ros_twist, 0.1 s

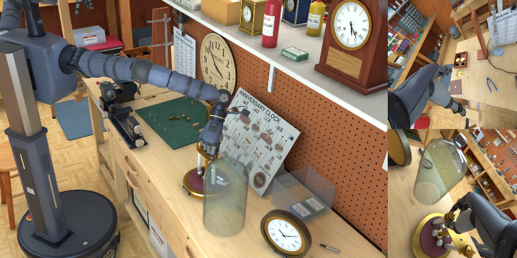R 34 -852 177, 0 -1 -100, -100 -6 0, 10, tips 14 29 125, 16 64 125, 7 45 63, -10 43 56, -22 42 51. L 541 175 456, 0 0 -100, -100 0 0, 96, tips 15 12 123, 21 -106 124, 4 -106 125, -13 -107 122, -28 -104 102. Base. Camera -1114 -1381 1111, 74 40 -54, 48 -88 0

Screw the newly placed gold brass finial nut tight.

right_twist: {linear: {x: 0.000, y: 0.000, z: 0.000}, angular: {x: 0.00, y: 0.00, z: 0.00}}
right_gripper: {position: 0.011}
right_thumb: {thumb_x: 0.001, thumb_y: -0.019, thumb_z: 0.001}
right_index: {index_x: 0.001, index_y: 0.022, index_z: 0.002}
right_middle: {middle_x: 0.000, middle_y: 0.000, middle_z: 0.000}
right_ring: {ring_x: 0.000, ring_y: 0.000, ring_z: 0.000}
right_little: {little_x: 0.000, little_y: 0.000, little_z: 0.000}
left_twist: {linear: {x: 0.000, y: 0.000, z: 0.000}, angular: {x: 0.00, y: 0.00, z: 0.00}}
left_gripper: {position: 0.096}
left_thumb: {thumb_x: 0.000, thumb_y: 0.000, thumb_z: 0.000}
left_index: {index_x: 0.000, index_y: 0.000, index_z: 0.000}
left_middle: {middle_x: 0.000, middle_y: 0.000, middle_z: 0.000}
left_ring: {ring_x: 0.000, ring_y: 0.000, ring_z: 0.000}
left_little: {little_x: 0.000, little_y: 0.000, little_z: 0.000}
cmd_vel: {linear: {x: 0.000, y: 0.000}, angular: {z: 0.00}}
